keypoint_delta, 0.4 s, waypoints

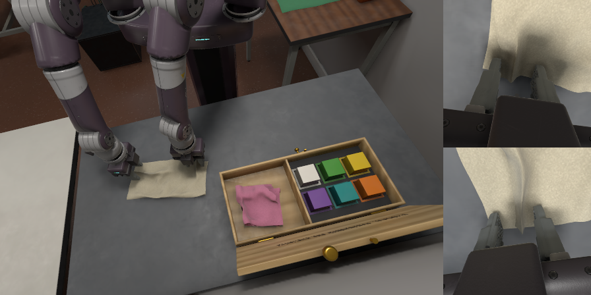R -367 676 280, 0 100 0, 0 0 -100, 40. L -163 677 304, 0 100 0, -100 0 0, 40. Base. Camera 1475, -9 88 46, 99 10 0

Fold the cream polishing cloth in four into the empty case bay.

R501497508500500509499500493 L510497499493500501509500501 B500500500
